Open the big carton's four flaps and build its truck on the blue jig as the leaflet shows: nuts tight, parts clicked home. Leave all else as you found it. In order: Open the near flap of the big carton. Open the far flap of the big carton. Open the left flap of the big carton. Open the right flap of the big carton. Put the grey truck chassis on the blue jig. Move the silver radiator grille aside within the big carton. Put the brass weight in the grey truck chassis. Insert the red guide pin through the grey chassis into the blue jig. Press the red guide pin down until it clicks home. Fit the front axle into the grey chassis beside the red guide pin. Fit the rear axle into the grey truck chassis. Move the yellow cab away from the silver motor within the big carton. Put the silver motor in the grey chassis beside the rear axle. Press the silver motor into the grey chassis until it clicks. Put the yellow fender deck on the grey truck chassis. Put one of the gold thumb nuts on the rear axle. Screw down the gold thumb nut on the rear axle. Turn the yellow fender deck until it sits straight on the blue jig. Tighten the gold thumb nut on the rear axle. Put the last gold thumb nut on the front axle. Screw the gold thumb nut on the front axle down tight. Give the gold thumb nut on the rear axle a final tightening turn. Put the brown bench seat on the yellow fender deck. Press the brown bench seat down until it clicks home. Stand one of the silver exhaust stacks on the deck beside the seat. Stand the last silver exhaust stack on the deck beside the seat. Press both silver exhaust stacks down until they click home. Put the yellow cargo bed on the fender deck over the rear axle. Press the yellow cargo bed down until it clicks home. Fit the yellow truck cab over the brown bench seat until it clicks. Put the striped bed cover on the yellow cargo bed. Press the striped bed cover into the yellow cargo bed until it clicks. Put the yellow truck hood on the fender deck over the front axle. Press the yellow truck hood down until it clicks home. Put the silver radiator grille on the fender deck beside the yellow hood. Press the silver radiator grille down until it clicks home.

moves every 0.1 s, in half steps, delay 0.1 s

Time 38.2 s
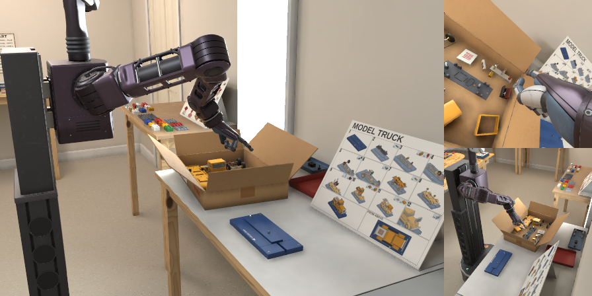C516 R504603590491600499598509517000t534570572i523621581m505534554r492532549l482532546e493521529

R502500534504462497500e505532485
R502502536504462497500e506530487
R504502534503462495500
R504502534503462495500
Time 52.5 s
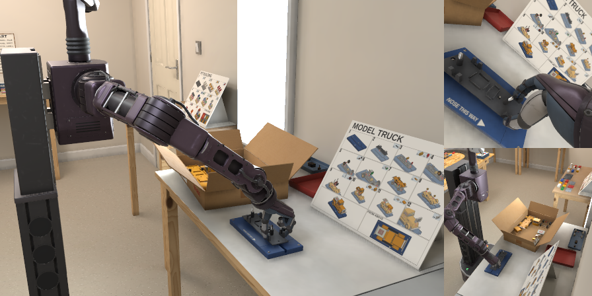C516 R535633514496600506591501542042t514509605i520563605m505563605r491536547l481535543e467549479

hold
R498500502
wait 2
Rt500510499i500496499m499494498
Rt500501500i500500501m500499500
Rt500498500i500502500m500502500
Rt500496500i500504500m500504500
R496500503t500494500i500510499m500511500r500500501l500500501
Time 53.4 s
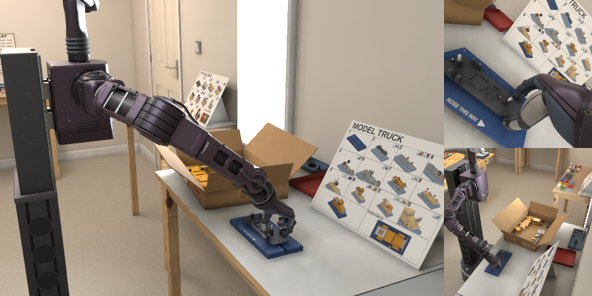C516 R535633514496600505591501542045t514506605i520565606m505564605r491536547l481535543e467549479

Rt499494500m500511500r500498503l501498502
Rt499499500i500506500m500507500r500499505l501498504
Rt499503500r500499503l500499503
Rm500499500r500500502l500501504
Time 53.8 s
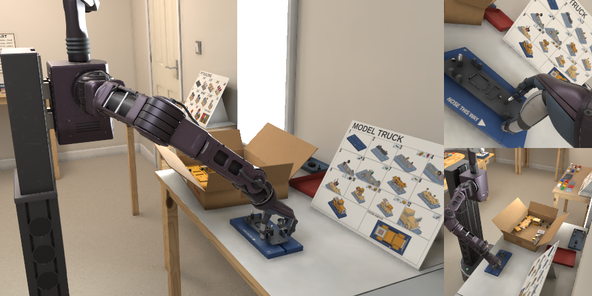C516 R534633514496600505591501542060t513502605i520574605m505574605r491534551l482533546e467549479

Rr500500502l500500504
R498498502
hold
R498490502r500500502
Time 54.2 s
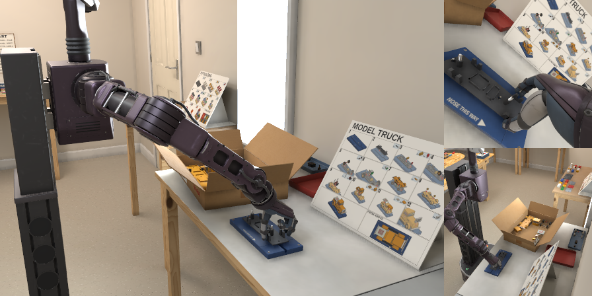C516 R534633514496600505591501542056t513505605i520574605m505574605r492534553l482533550e467549479

R498474502
R498462502
R496458503r500500501
R496470503
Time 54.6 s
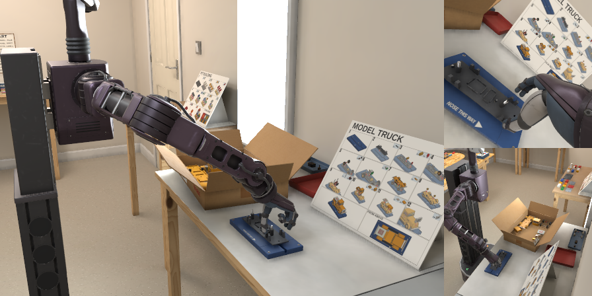C516 R535628514496600505591501542056t513505605i520574605m505574605r492534555l482533550e465549478

R499482504
hold
hold
hold
hold
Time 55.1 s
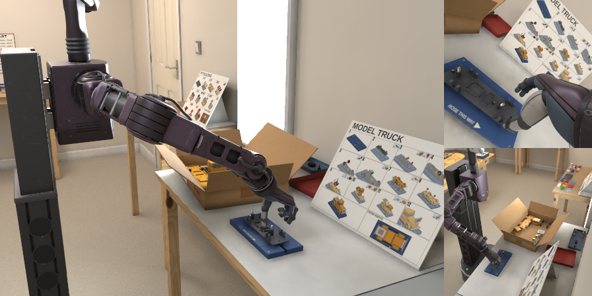C516 R534625514496600505591501542056t513505605i520574605m505574605r492534555l482533550e463548476

Ri499500500m500499500
Rt500496500i498504500m499489497
Rt500491500i495510500m499471483
Rt500487499i494513499m500467468
Rt500488498i494511498m501475465
Rm501489476
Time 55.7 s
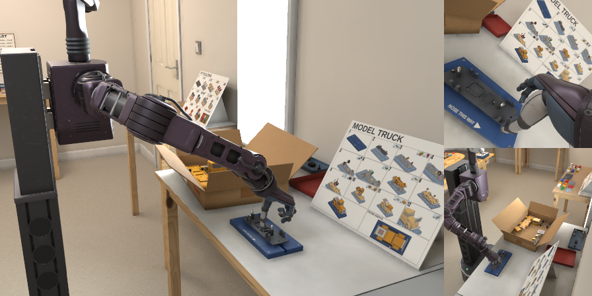C516 R534625514496600505591501542056t512497605i516584606m504547590r492534555l482533550e463548476

hold
Rm500499494
Rt500499500m500500496
hold
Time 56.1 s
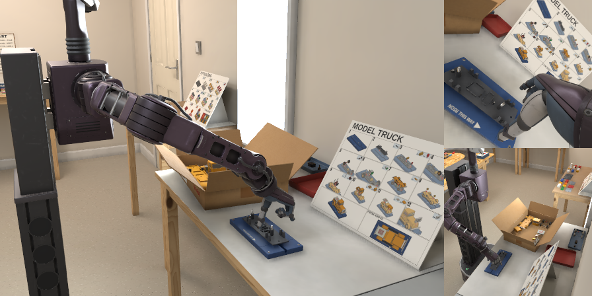C516 R534625514496600505591501542060t512490603i513589604m505536566r492534555l482533550e463548476

hold
hold
R498478525498496498500t500516502i500489502
R497460551498494498500
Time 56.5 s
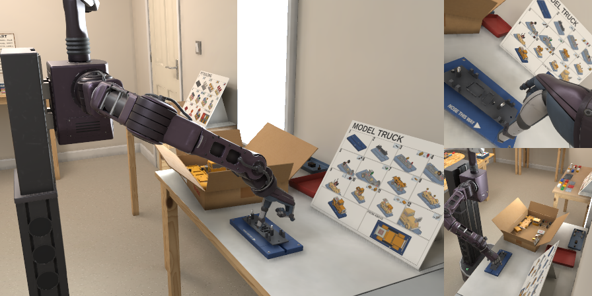C516 R534625514496600505591501542061t512489603i512589604m505536563r492534555l482533550e463548476

R494452578495490497500i500488501
R493454597495488497500t500502500i500497500m500500499
R494454607495486495500t501511500i501487500m500500498r500500499l501500499
R493456609493486495500t500502500i500498500m500500499r500500501l501500500
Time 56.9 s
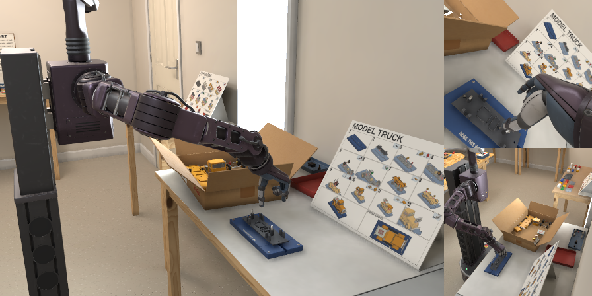C516 R534615531498600502587500549040t512504605i513576606m505536562r492534555l482533550e466546478

R492456607493486497500t501513499i501488500m500500499r500500499l500500499
R492454607495486497500t500496499i500504499m500500501r500500501l500500501
R493458609495484495500
R491466611493484495500
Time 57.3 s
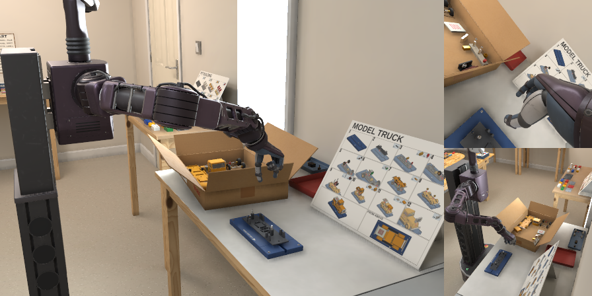C516 R532606553502600498582500558030t513511605i513569606m505536562r492534555l482533550e475544486

R491476611493484495500
R492484613495484495500e552482578
R492496613495486495500
R492506613495486495500
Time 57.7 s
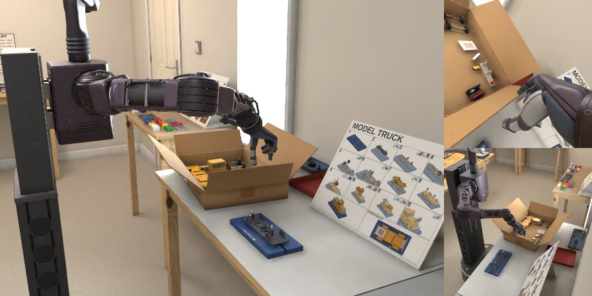C516 R531601576506600493574500567037t513505604i513574605m505536562r492534556l482533551e486540500

R492520613495484495500
R491530611495484493500e534512598
R491538609497486492500e528520601
R492542605497486492500e518524600
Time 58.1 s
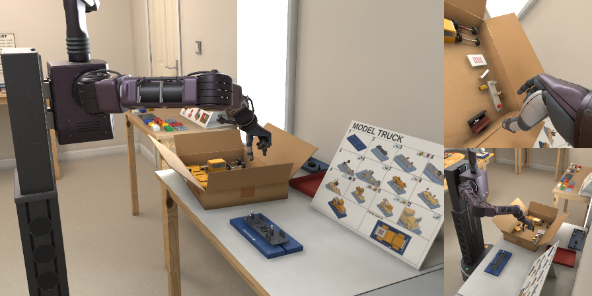C516 R530606599510599490567501574037t513505604i513574605m505536562r492534556l482533551e495541521

R492546603497486494500
R491548601497486494500
R493552589497488494500
R494562568497490494500
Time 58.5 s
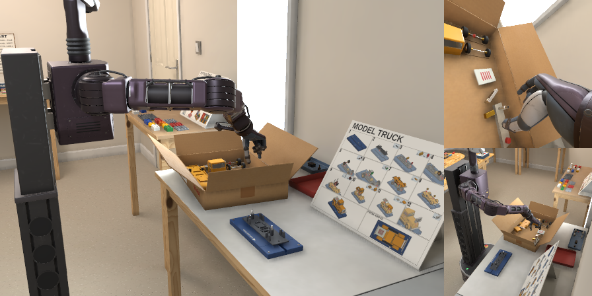C516 R529616621515598489559501580037t513505604i513574605m505536562r492534556l482533551e497547542

R496566537499494496500
R498560513
R498540500e496522511
Re499506504
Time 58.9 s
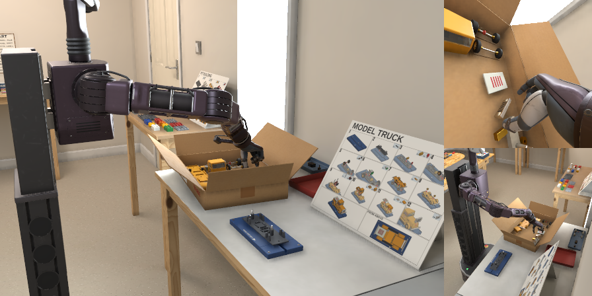C516 R528629628517598488556500583037t513505604i513574605m505536562r492534556l482533551e496557553

R500502500
hold
R498500500
hold
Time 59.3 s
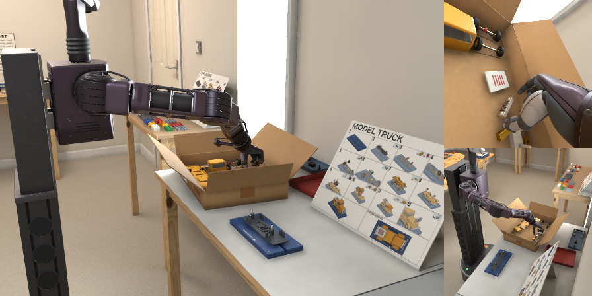C516 R528630628517598488556500583037t513505604i513574605m505536562r492534556l482533551e495558554

hold
hold
hold
R498498498
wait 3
R498514500
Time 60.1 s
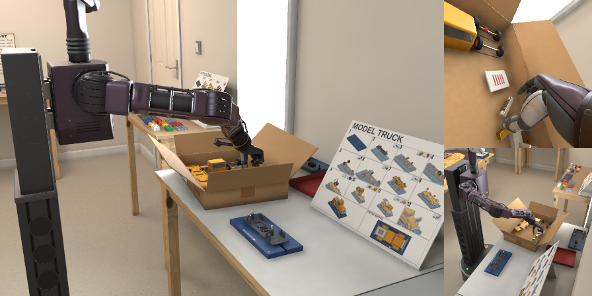C516 R528630627517598488556500583037t513505604i513574605m505536562r492534556l482533551e495558553

R498528500
R496530501
R496522501
R496512501
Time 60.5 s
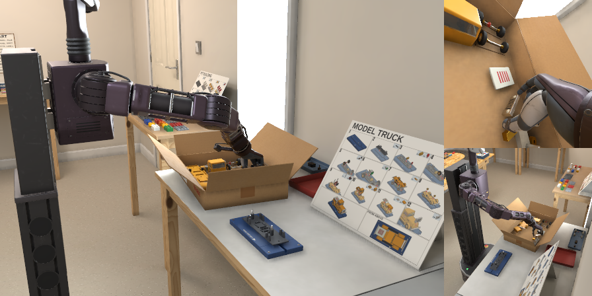C516 R528635627517598488556500583037t513505604i513574605m505536562r492534556l482533551e495561554

hold
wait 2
Rt500507500i500494500
hold
Ri500494500
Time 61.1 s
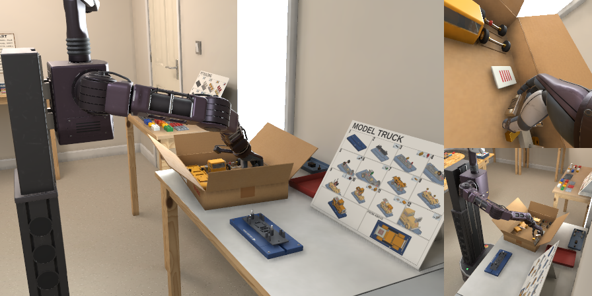C516 R528636627517598488556500583036t513506604i513573605m505536562r492534556l482533551e494562554

Rt500505500i500495500
Ri500495500
Ri500495500
Ri500497500r500500499l500500499
Rt500507499i500493499m500500498r500500498l500500498
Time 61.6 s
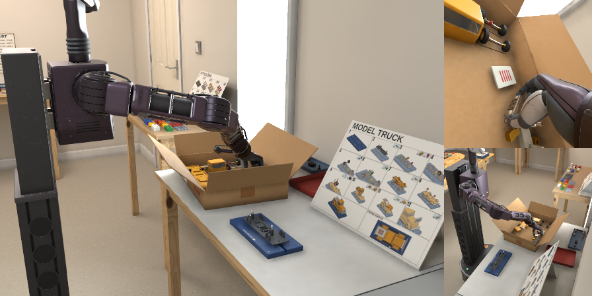C516 R528636627517598488556500583027t513512604i513566605m505536562r492534555l482533550e494562554

Rt501512499i501489499m500500497
Rr500500497l501500498
Rt500513498i501487498m500500497l501500498
Rm500500497r500500498
Rr500500498l500500498
Rt501513498m500500497r500500498l500500498
hold
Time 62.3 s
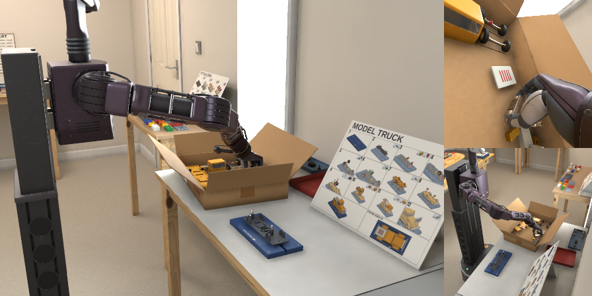C516 R528636627517598488556500583025t512513604i512565605m505537557r492534551l482533546e494562554

R496496499m500500498r500500498l500501498
R481482487m500500498r500500498
R464468470
R442466449e511474437
R428474438m500501499r500501499l500501498e508478428
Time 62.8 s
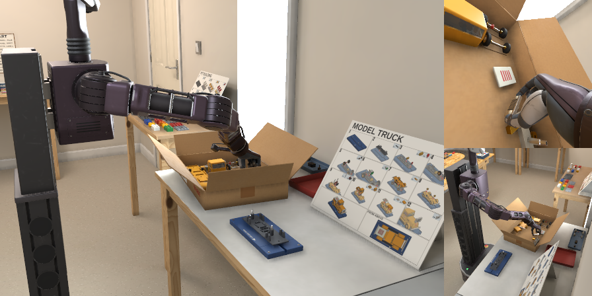C516 R525633624517598488556500583025t513513604i512565605m505537554r492534549l482534544e496560549

R424488436
R436500446
R460520468
R484534489m500500499r500501499
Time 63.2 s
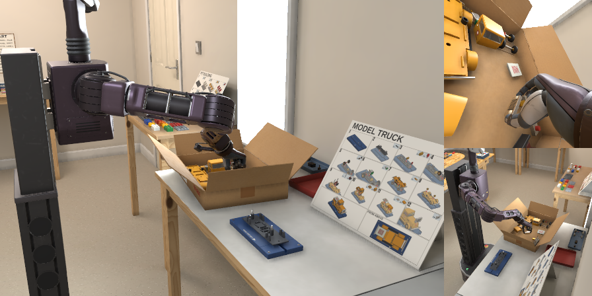C516 R511630612518598489556499583025t513513604i512565605m505538553r492535548l482535543e496558536

R496532499
R498522500
hold
R498502500
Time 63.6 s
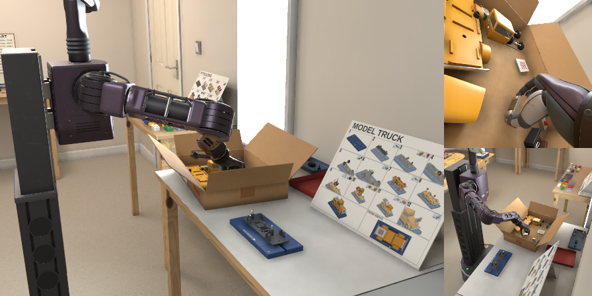C516 R509636610517598488556500583025t513513604i512565605m505538552r492535547l482535542e495562535

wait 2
Rt500506499i501494499
Rt500501500i500500501
Rt500498500i500502500
Rt500496500i500504500
Rt500493500i500506499m500499502r500500501l500500501
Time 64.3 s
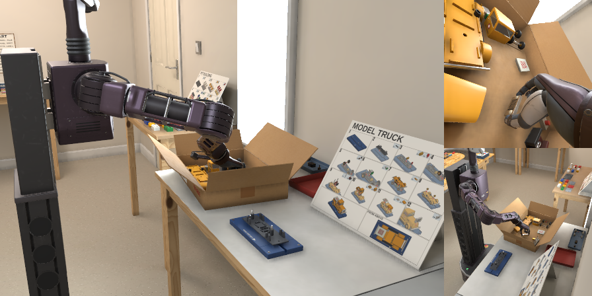C516 R509636610517598488556500583028t512512604i512567606m505538552r492535547l482535542e495563535

Rm500499506r500498503l500498504
Rt500497500i500503500m500499507r500499505l500499503
Rm500500507l501498505
Rr500500502
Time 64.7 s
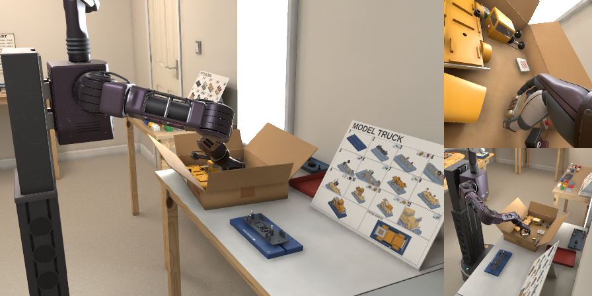C516 R509636610517598488556500583036t512506604i512572605m505536558r492534551l482534546e495563535

Rm500500503r500500502l501499503
hold
Rm500500501r500500502l500500501
R498488500l500500501
R496466501r500500502l500500501
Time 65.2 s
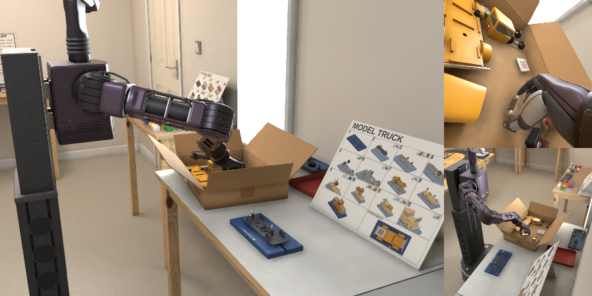C516 R509636610517598488556500583035t512506604i512572605m505536562r492534554l482533549e495563535

R496462501e506470497
R498478502
R498494502
hold
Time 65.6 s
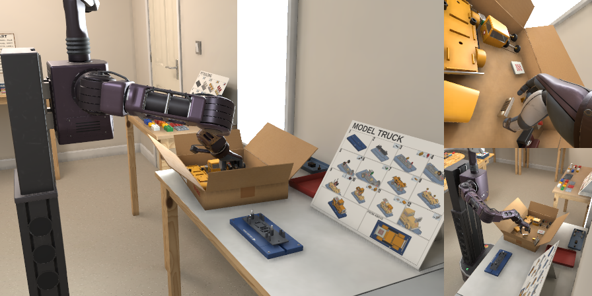C516 R509631610517598488557500583035t512506604i512572605m505536562r492534555l482533550e496558535

hold
R520484509500490498500t500512500i500488500
R544470519499480496500
R566470527497472494500t500511500i500488500
R577478531497466492500t500503500
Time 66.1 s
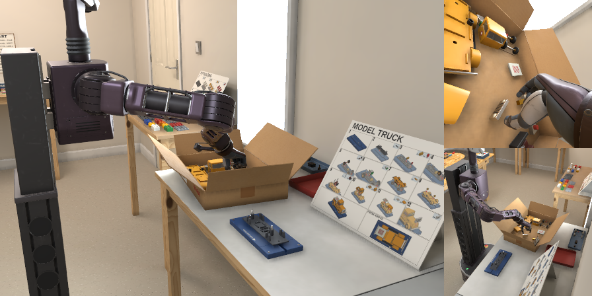C516 R513628612519598489551499586024t512514605i512564605m505536562r492534555l482533550e497555535

R583482534497462492500t500502500i500496500
R581480532497462492500t500503500
R568482527498462490500i501496499e499476543
R546486516500462490500t501512498i502487497m500500498r500500499l500500499e500502520
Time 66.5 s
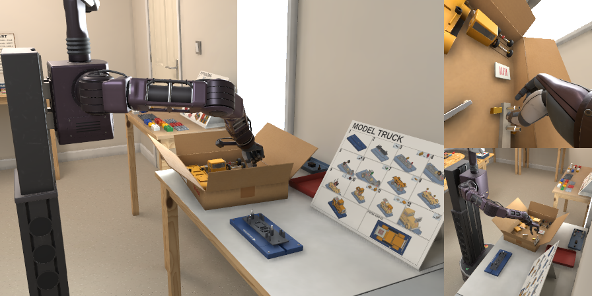C516 R530624618526596492527501596016t513518605i512558605m505536562r492534555l482533550e497548544

R519494503500462490500t500501500i501500500m500500501r499500500l500500501e501522494
R495500493500462490500i500503501m500500501l500500501
R477506486500462490500r500500501l500500501
R467506484501462492500
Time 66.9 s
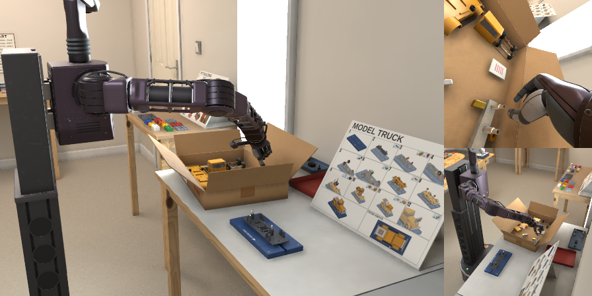C516 R536623620533594500500500600010t513523604i514555605m505536562r491534555l482533550e497550544

R458510481501462492500i499501500
R460514479501464492500
R469532483501472494500
R478544490501482496500
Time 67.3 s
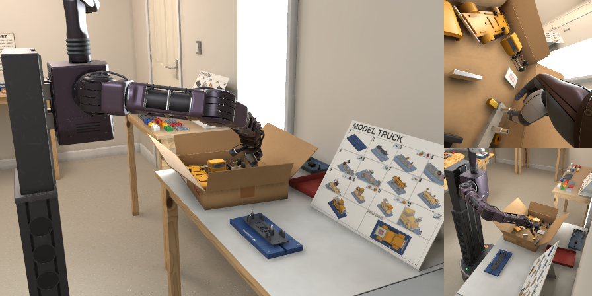C516 R529625616538592510474500597013t512521605i513557605m505536563r492534556l482533551e497555535

R489534496
R496514501500496500500
hold
hold
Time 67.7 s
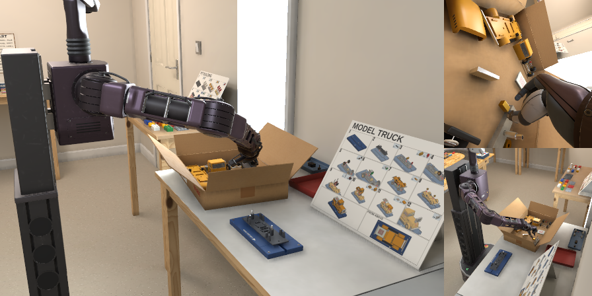C516 R527631615538591514466500594014t512521605i513557605m505536563r492534556l482533551e496561534

hold
R498514500500498500500
R498530500498494498500
R496534501
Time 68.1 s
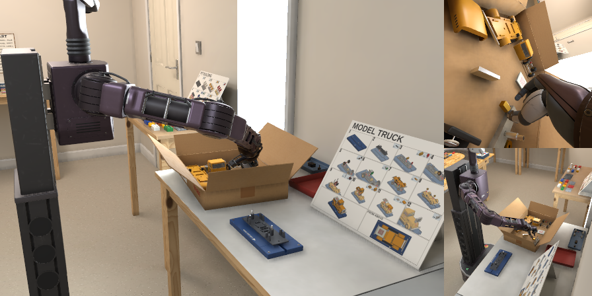C516 R527632615538591515465500594014t512521605i513557605m505536563r492534556l482533551e495562534

R496524501
R498512500
hold
hold
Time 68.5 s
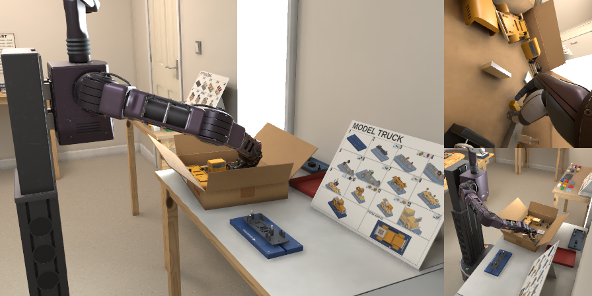C516 R527638615538591514463501593014t512521605i513557605m505536563r492534556l482533551e494567535

hold
Rt500506500i500495500
hold
Ri500495500
Rt500505500i501494500
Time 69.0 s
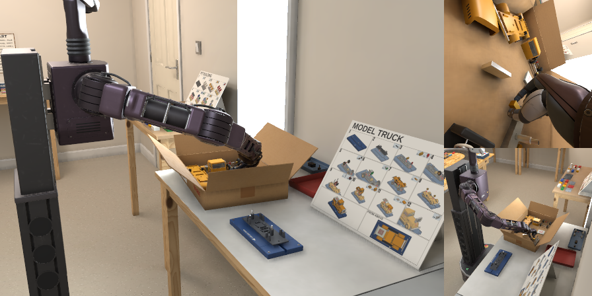C516 R527638615538591514463501593007t513525605i513554605m505536563r492534556l482533551e494567535

Rt500505500i501495500
Ri501494500
Rt500501499i500497499
Rt501506498i501493498m500500499r500500499l500500499
